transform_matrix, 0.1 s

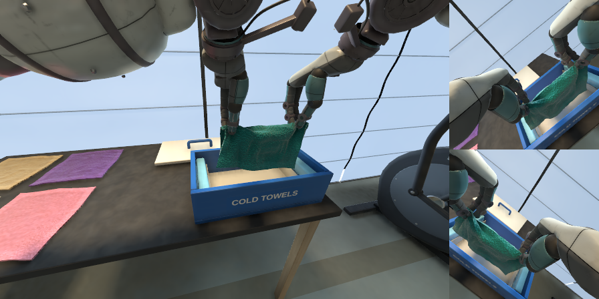R 618 -290 282, 0 -1 -100, 99 14 0, 0, tips 23 52 151, 31 71 154, 7 68 152. L 619 -106 281, 0 0 -100, -99 17 0, 1, tips 22 -50 151, 31 -72 154, 6 -71 153. Base. Head -11 29. Camera 275 -18 408, 86 -17 -48, -20 -98 0
right matrix: -0.138 0.990 -0.003 0.618 0.990 0.138 -0.005 -0.290 -0.005 -0.004 -1.000 0.282; gripper: 0.000; thumb: 0.023 0.052 0.151; index: 0.031 0.071 0.154; middle: 0.007 0.068 0.152
left matrix: -0.171 -0.985 0.000 0.619 -0.985 0.171 0.000 -0.106 0.000 0.000 -1.000 0.281; gripper: 0.001; thumb: 0.022 -0.050 0.151; index: 0.031 -0.072 0.154; middle: 0.006 -0.071 0.153
base: 0.000 0.000 0.000
head: -0.200 0.499

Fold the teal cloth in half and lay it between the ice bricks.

right matrix: -0.138 0.990 -0.003 0.614 0.990 0.138 -0.005 -0.291 -0.005 -0.004 -1.000 0.282; thumb: 0.025 0.076 0.140; index: 0.029 0.051 0.146; middle: 0.007 0.061 0.149
left matrix: -0.171 -0.985 0.000 0.615 -0.985 0.171 0.000 -0.106 0.000 0.000 -1.000 0.281; gripper: 0.000; thumb: 0.025 -0.076 0.139; index: 0.029 -0.052 0.146; middle: 0.006 -0.062 0.149
head: -0.201 0.499
